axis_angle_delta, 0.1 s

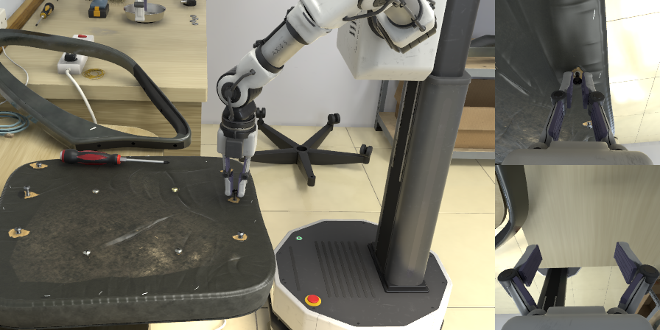R 680 -247 239, 0 0 -100, 0 -100 0, 96. L 438 466 105, -1 0 -100, -98 20 1, 12. Camera 516 1561 767, -8 -87 -49, -100 6 5

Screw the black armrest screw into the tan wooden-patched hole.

right position: 0.0 0.0 0.0; rotation: 0.59 -0.81 -0.02 0.1
left position: -0.1 0.0 0.0; rotation: 0.00 0.00 -1.00 29.5; gripper: 0.8
